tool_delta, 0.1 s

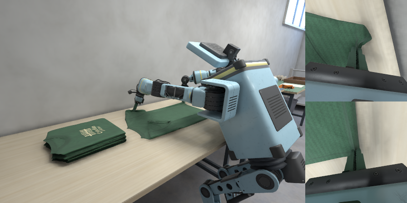R 295 455 1527, 0 100 2, -63 -1 78, 4. L -139 462 1297, -34 94 -4, -13 -1 99, 3. Base. Camera 484, 1 29 96, 100 -2 0

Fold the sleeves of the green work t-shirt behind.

R500500500500500500499 L501500501500500500510
